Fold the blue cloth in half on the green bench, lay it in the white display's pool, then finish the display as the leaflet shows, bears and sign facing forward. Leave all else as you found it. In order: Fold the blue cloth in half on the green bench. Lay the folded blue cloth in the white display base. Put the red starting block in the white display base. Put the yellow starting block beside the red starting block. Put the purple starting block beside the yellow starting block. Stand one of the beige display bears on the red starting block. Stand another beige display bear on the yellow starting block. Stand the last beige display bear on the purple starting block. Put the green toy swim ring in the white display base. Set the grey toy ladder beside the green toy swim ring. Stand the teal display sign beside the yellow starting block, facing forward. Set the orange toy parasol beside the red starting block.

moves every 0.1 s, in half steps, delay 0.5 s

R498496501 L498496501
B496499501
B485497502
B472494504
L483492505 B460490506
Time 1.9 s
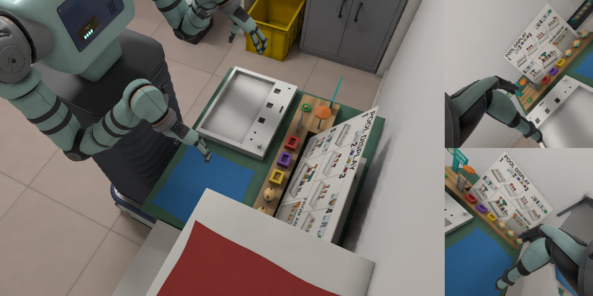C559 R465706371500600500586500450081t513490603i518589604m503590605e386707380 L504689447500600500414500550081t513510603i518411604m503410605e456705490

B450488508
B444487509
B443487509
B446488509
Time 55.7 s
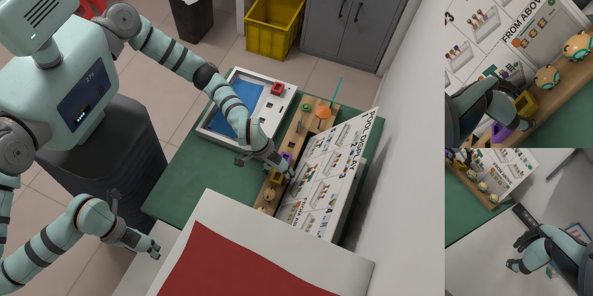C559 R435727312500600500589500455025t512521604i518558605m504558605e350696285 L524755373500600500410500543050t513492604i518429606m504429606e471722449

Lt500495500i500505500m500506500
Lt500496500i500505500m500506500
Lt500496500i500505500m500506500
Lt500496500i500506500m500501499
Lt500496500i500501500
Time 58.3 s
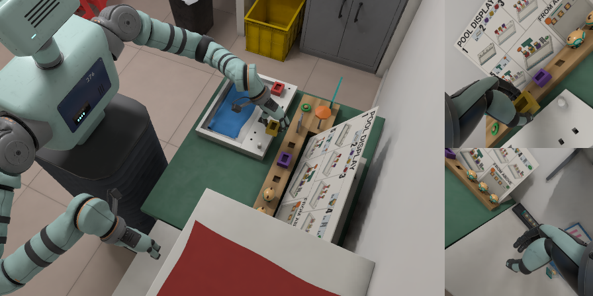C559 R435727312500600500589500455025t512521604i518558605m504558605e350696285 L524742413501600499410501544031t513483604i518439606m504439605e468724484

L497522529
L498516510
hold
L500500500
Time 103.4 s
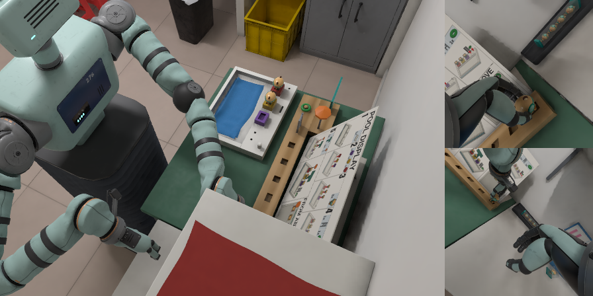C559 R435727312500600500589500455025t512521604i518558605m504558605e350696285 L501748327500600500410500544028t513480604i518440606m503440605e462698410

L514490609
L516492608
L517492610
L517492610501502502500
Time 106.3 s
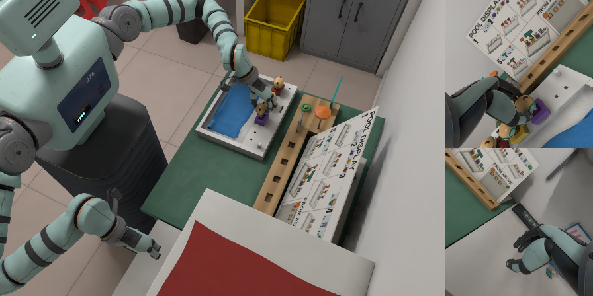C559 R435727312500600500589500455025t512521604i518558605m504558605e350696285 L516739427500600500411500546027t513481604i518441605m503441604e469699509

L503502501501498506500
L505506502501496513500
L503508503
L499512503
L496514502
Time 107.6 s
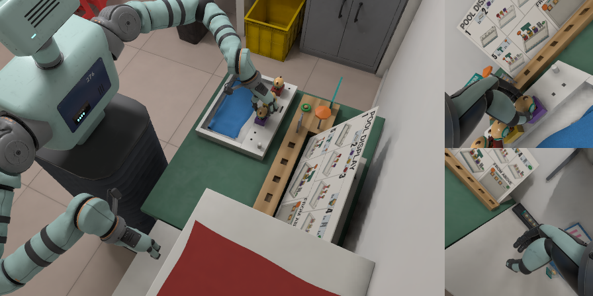C559 R435727312500600500589500455025t512521604i518558605m504558605e350696285 L516744427494600501411495545027t513481604i518441605m503441604e469701507

L498498501501500502500t500501500i500499500m500499500
Lt500502500i500498500m500498500
Lt500502500i500497500m500497500
Lt500503500i500497500m500497500
Lt500508500i500492500m500491500
Li500492500
hold
L498496501
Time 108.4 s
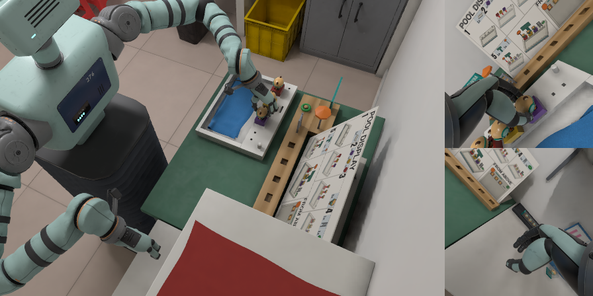C559 R435727312500600500589500455025t512521604i518558605m504558605e350696285 L516744427494600501411494545030t513483605i518439605m503440605e470701507

hold
hold
L498486501
L498466501
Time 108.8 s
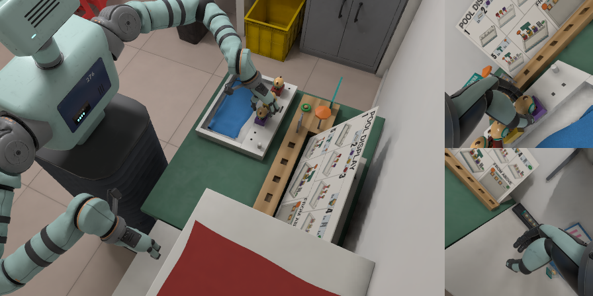C559 R435727312500600500589500455025t512521604i518558605m504558605e350696285 L516744427494600501411494545043t513489605i518433605m503433605e470701507

L498440501
L501418502
L518424507499500498500
L544456516
L566494522501498497500
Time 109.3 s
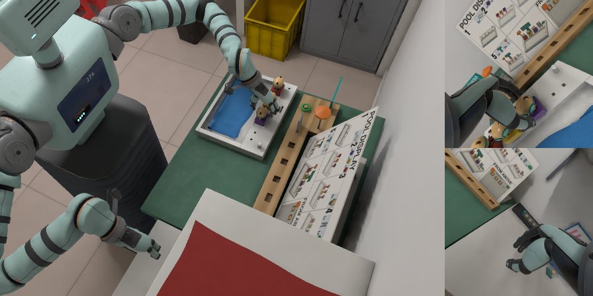C559 R435727312500600500589500455025t512521604i518558605m504558605e350696285 L516743427494600501411494545048t513491605i518430605m503430605e470701507

L576522526500498496500
L581538526
L582542528499500494500
L582542528499498494500
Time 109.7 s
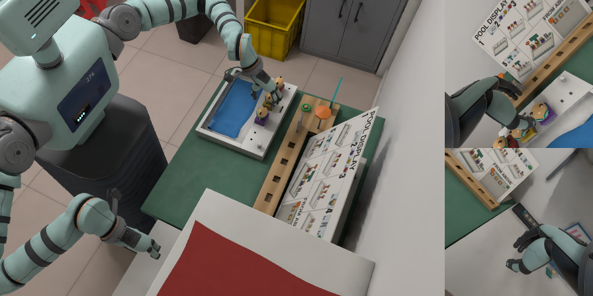C559 R435727312500600500589500455025t512521604i518558605m504558605e350696285 L518729428495600501411495545048t513491605i518430605m503430605e472692507

L581542526499498494500
L566544522499500494500
L541546515
L519538509500498496500
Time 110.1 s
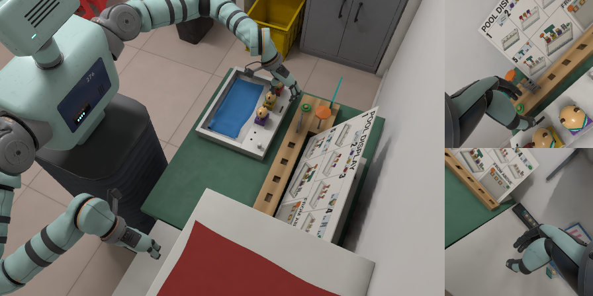C559 R435727312500600500589500455025t512521604i518558605m504558605e350696285 L535732433495600501410496544048t513491605i518430605m503430605e473695504

L504526505
L498512501
hold
hold
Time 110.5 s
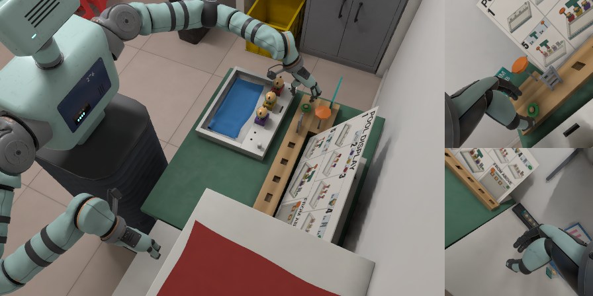C559 R435727312500600500589500455025t512521604i518558605m504558605e350696285 L550741438498600500410498544048t513491605i518430605m503430605e476701498

hold
L498498501
hold
hold
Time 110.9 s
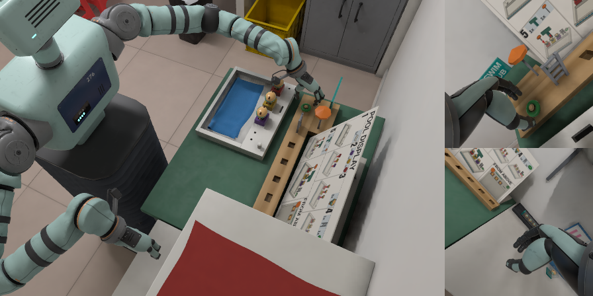C559 R435727312500600500589500455025t512521604i518558605m504558605e350696285 L555748440500600500410500543048t513491605i518430605m503430605e475704496

L497508499
L498518496
L498524496
L499524498
L498520501
L498512501
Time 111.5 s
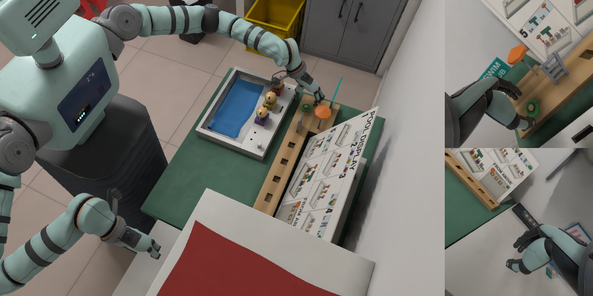C559 R435727312500600500589500455025t512521604i518558605m504558605e350696285 L555749440500600500410500543048t513491605i518430605m503430605e475704496

hold
hold
hold
Lt500494500i500505500m500505501
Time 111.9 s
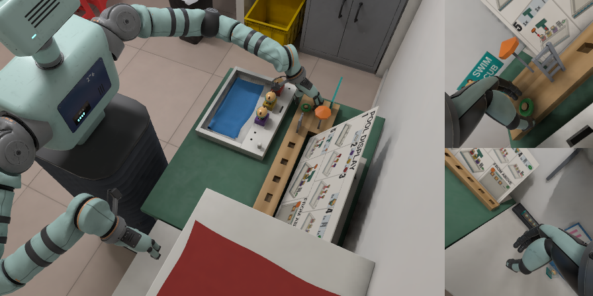C559 R435727312500600500589500455025t512521604i518558605m504558605e350696285 L555755439500600500410500543048t513491605i518430605m503430605e475706494

hold
Li500505500
Lt499496500i500505500m500505500
Lt499496500i500505500m500506500
Li500505500m500506500
Lt500496500i500505500m500506500
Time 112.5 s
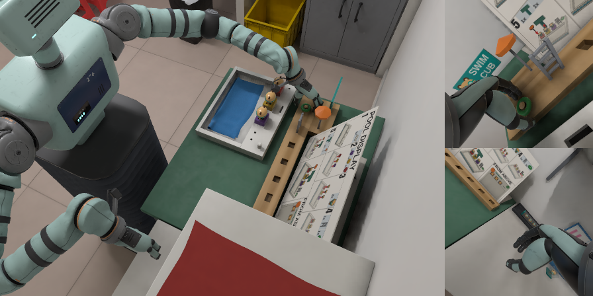C559 R435727312500600500589500455025t512521604i518558605m504558605e350696285 L555756439500600500410500543047t513491605i518430605m503431605e475707493

Lt500499500i499500500m500501499
Lt500496499i500502499m500502499
Lt501492499i500505499m500503499
Lt501489498i500508499m500505499
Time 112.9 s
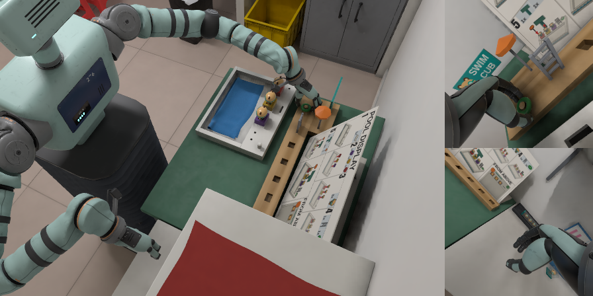C559 R435727312500600500589500455025t512521604i518558605m504558605e350696285 L555756439500600500410500543035t513485605i518437605m503438606e475707494

hold
L498486501t500491498m500506498
L498466501t500493499i500506499m500505499
L495440498
L489418494
L476416484t500491498
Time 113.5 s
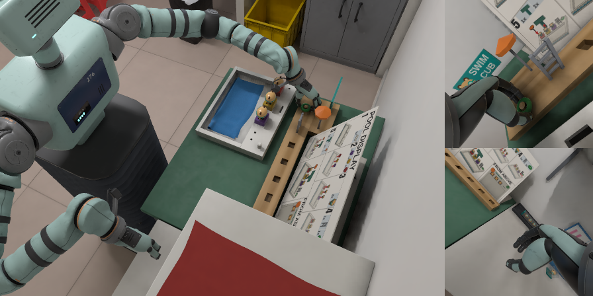C559 R435727312500600500589500455025t512521604i518558605m504558605e350696285 L555756439500600500410500543030t513482605i518439605m503439606e475707494

L458430463t500490498
L443456448500502500500t500488498i499506499
L431484440
L425502436499502503500m501505498
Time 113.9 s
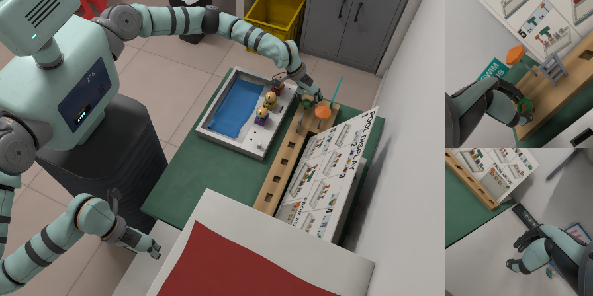C559 R435727312500600500589500455025t512521604i518558605m504558605e350696285 L554747439500600500410500543030t513483605i518440606m503440606e475704495

L424508435i500507498
L425508436
L424508435500502500500
L426510434
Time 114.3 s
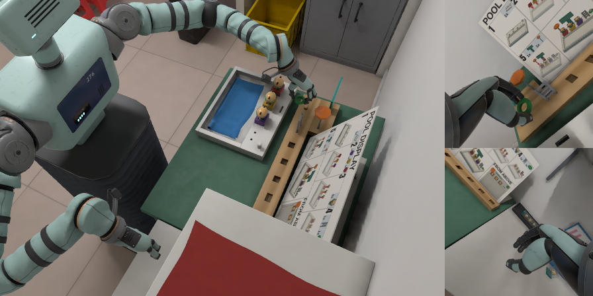C559 R435727312500600500589500455025t512521604i518558605m504558605e350696285 L545735430501600500410501544030t512482605i518440606m503440606e476699497

L427512436
L436518447499502503500
L456526464
L474528481500502500500
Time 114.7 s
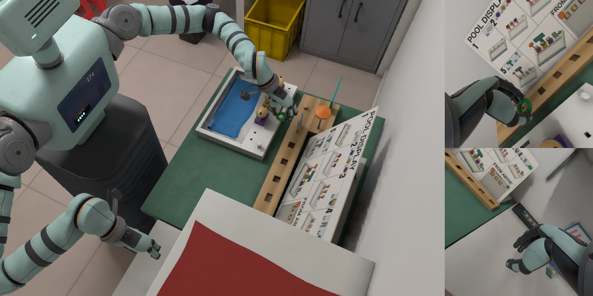C559 R435727312500600500589500455025t512521604i518558605m504558605e350696285 L528737415501600500410500544029t512483605i518441605m504441605e477702494

L488520492t502490498i499505499m500504499
L496510500t501492498i499503499m500503499
L499502503t501491498
hold
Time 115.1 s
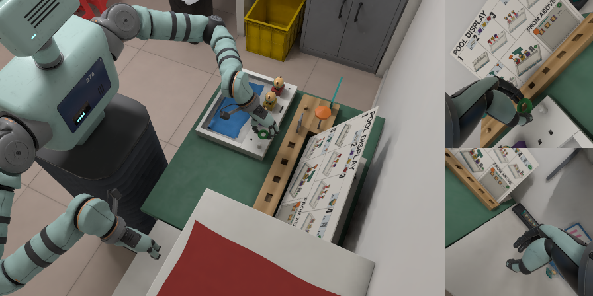C559 R435727312500600500589500455025t512521604i518558605m504558605e350696285 L514741402500600500411500545029t512483605i518441605m504441605e478707486

hold
hold
hold
hold
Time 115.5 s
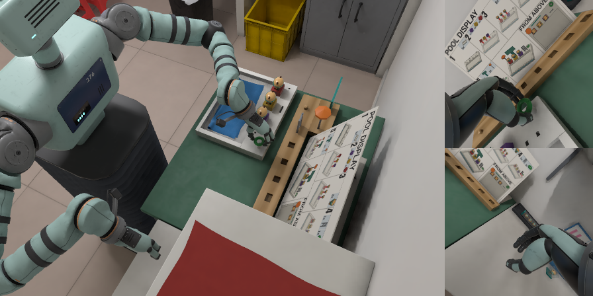C559 R435727312500600500589500455025t512521604i518558605m504558605e350696285 L512746400500600500411500546030t513483605i517440605m504440605e477711484

hold
L498504501
L500512500
L500514500
L498514501
L498518501
L498520501
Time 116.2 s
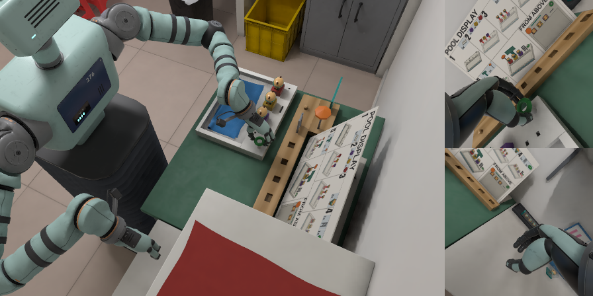C559 R435727312500600500589500455025t512521604i518558605m504558605e350696285 L512746400500600500411500546030t513482604i517440605m503440605e477711484

L496518502
L498514501
L498506501
hold
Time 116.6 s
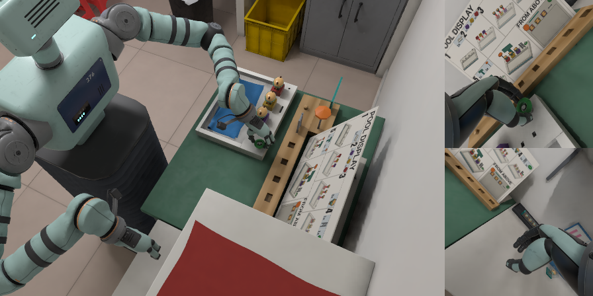C559 R435727312500600500589500455025t512521604i518558605m504558605e350696285 L512750400500600500411500546030t513482604i517440605m503440605e476713484

L499498503
hold
hold
Lt500496500i500502500m500502500
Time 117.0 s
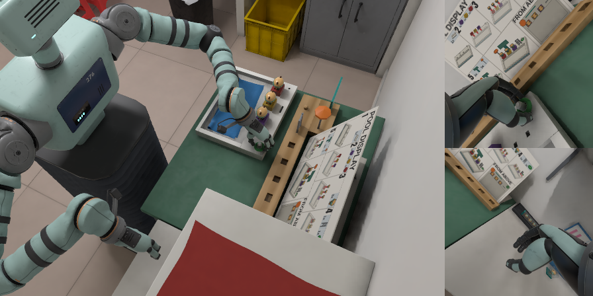C559 R435727312500600500589500455025t512521604i518558605m504558605e350696285 L512754400500600500411500546030t513482604i517440605m503440605e475715484

Lt499500500i500501500m500501500
Lt500501500i500499500m500499500
Lt500502500i500498500m500498500
Lt500502500i500497500m500497500
Lt500503500i500497500m500497500
Lt500507500i500493500m500490500
Lm500489500
Li500495500m500492500
Lt500503500m500498500
Lm500501500
Lm500502500
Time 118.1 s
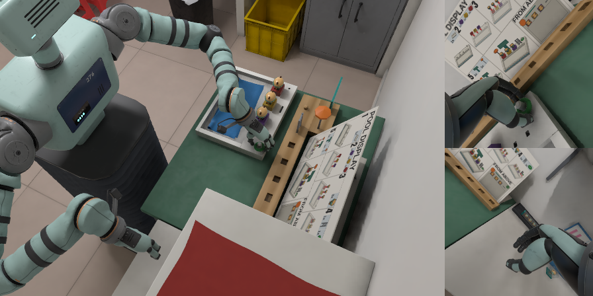C559 R435727312500600500589500455025t512521604i518558605m504558605e350696285 L512754400500600500411500546036t512485605i517437605m503438605e474715484

L498490501t501500500
L498476501
L498468501t500499500
L498470501
L499474503
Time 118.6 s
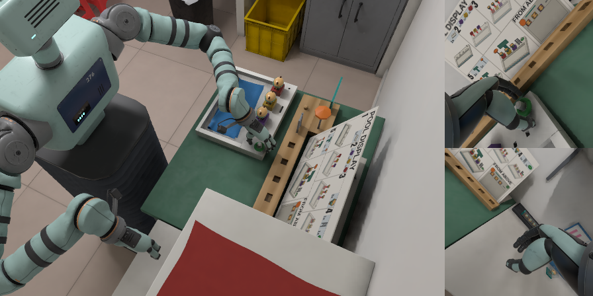C559 R435727312500600500589500455025t512521604i518558605m504558605e350696285 L512754400500600500411500546050t512492605i518430605m503429606e474715484

L499480503
L498488501
L498494501
hold
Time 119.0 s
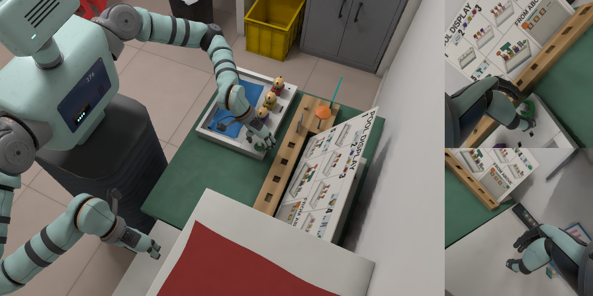C559 R435727312500600500589500455025t512521604i518558605m504558605e350696285 L512750400500600500411500546049t513492605i518430605m503430606e475713484

hold
L515488511t500495500i500506500m500506500
L535478522500502500500t500489500i500511500m500511500
L555470531500504500500t500489500i500512500m500512500
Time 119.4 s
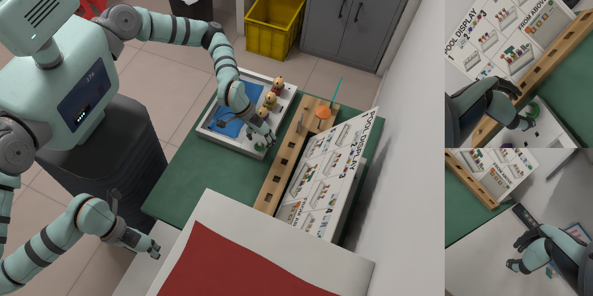C559 R435727312500600500589500455025t512521604i518558605m504558605e350696285 L512747400500600500411500546049t513491605i518430605m503430606e476712484

L567466539500504500500t500489500i500511500m500512500
L572462541500504500500t500494500i500505500m500506500
L575460542500504500500i500504500m500504500
L575464542500504500500t500500499i500501500
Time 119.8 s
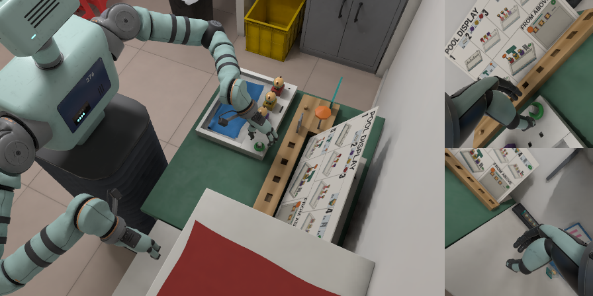C559 R435727312500600500589500455025t512521604i518558605m504558605e350696285 L515745401500600500411500546044t513490605i518433605m503432606e477711484

L570472542499504498500t500496499i500503499m500503499
L556484535t500498500i500501500m500501500
L541498524499502498500t500498500i500501500m500501500
L521506513t500495499i500503499m500502499
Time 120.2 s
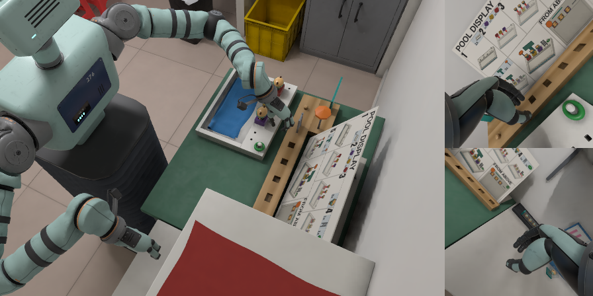C559 R435727312500600500589500455025t512521604i518558605m504558605e350696285 L530738409500600500413500549021t513478605i518444605m503445606e478704488

L506508504t500499500i500500501m500499500
L498504501i500499500m500499500
hold
hold
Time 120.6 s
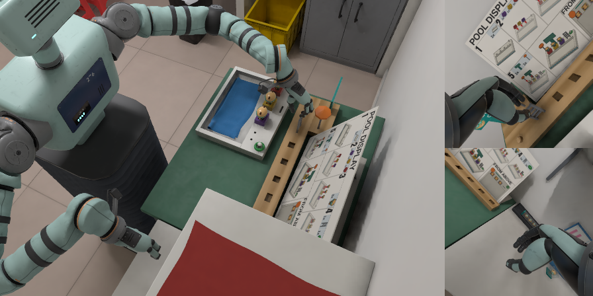C559 R435727312500600500589500455025t512521604i518558605m504558605e350696285 L544734418500600500414500551017t513476604i517447605m503447605e480700489

hold
hold
L498506501
L499516498
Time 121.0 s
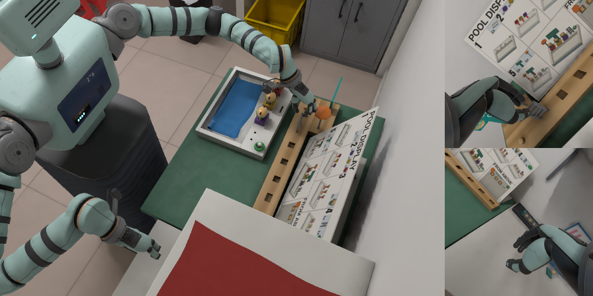C559 R435727312500600500589500455025t512521604i518558605m504558605e350696285 L546736419500600500415500552015t513474604i517447605m503446605e480700488

L497520499
L498520501
L498514501
L498508501
hold
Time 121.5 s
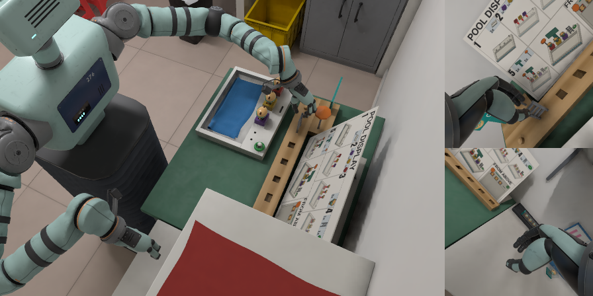C559 R435727312500600500589500455025t512521604i518558605m504558605e350696285 L546737418500600500414500552016t513475604i518446605m503446605e480701488

hold
hold
Lt500496500i500504500m500505500
hold
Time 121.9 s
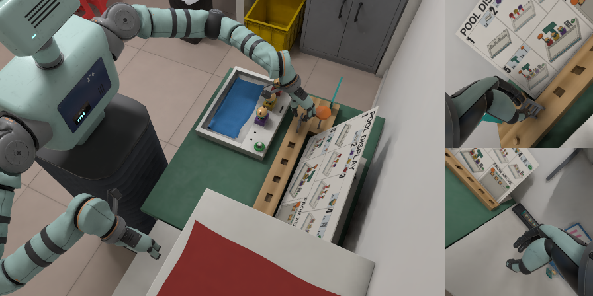C559 R435727312500600500589500455025t512521604i518558605m504558605e350696285 L546741418500600500415500552016t513475604i518446605m503446605e479703488

Lt500496500m500505500
Lt500496500i500504500m500505500
Lt500496500i500504500m500505500
Lt500496500i500504500m500505500
Lt500496500i500504500m500505500
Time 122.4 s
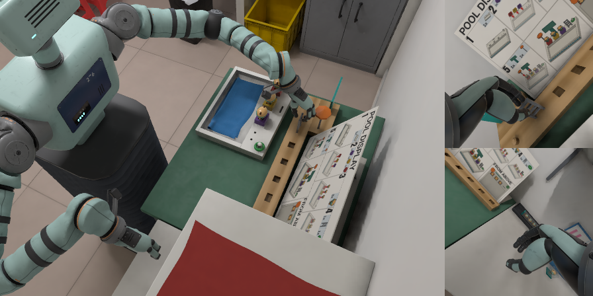C559 R435727312500600500589500455025t512521604i518558605m504558605e350696285 L546742418500600500414500552015t513474604i517447605m503447605e479703488

Lt500501500i500505500m500500499
Lt500497499i500501500m500502499
Lt501492497i500503498m500503498
L498486501t501491497i500502498
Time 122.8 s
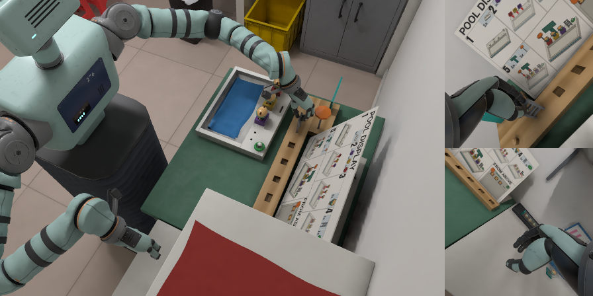C559 R435727312500600500589500455025t512521604i518558605m504558605e350696285 L546742418500600500414500552004t513469604i518452605m503454606e479703488

L498462501i500503499
L489434500t500492498m501504499
L477412497i500504499
L454418494t500493498
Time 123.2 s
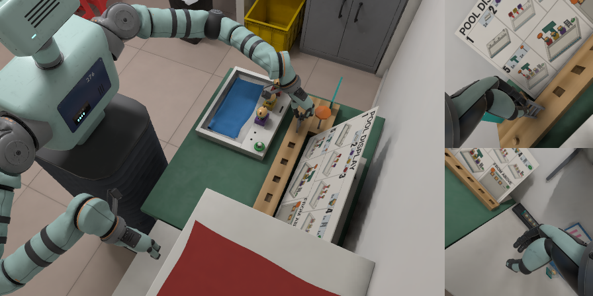C559 R435727312500600500589500455025t512521604i518558605m504558605e350696285 L546742418500600500414500552002t513470605i518454606m503455605e479703488

L424444489499500498500
L412474488
L419496489497502499500
L423512487
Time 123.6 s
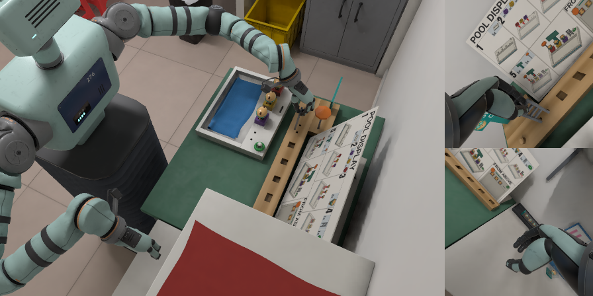C559 R435727312500600500589500455025t512521604i518558605m504558605e350696285 L545732418500600500414500552001t513468604i518453606m503455606e480700489

L414522487500500500500
L414530487499500498500
L428536489
L451532493
